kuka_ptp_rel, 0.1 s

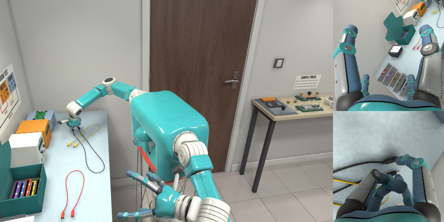R joints 29 85 -38 110 55 -93 161, 388 -567 32, 4 -50 -86, -61 -70 37, 0, tips 0 17 95, 27 0 123, 0 27 123, 19 0 73. L joints 11 62 56 102 -55 90 -109, 341 472 395, 58 -80 -15, -79 -60 13, 126, tips 0 73 123, 73 0 123, 0 -73 123, -73 0 123. Torso joints 402. Base. Camera 513 950 914, -41 -78 -46, -89 45 4

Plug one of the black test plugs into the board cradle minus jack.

R: PTP_REL {A1 -0.04, A2 -1.02, A3 -0.58, A4 -0.64, A5 -1.05, A6 -0.07, A7 0.09}
R: GRIP(0.4)
